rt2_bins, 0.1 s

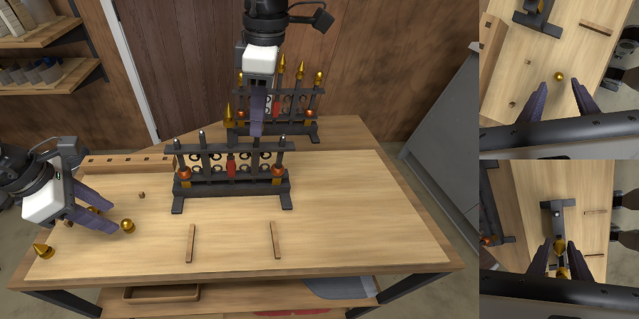R 527 -62 245, 0 0 -100, -97 25 0, 34. L 414 272 92, 14 -24 -96, -88 -48 0, 52. Base. Head -3 46. Camera 150 -4 530, 69 -4 -72, -5 -100 0

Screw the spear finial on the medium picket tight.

0 128 128 128 128 128 172 186 128 128 128 128 128 128 151 128 128 128 128 128
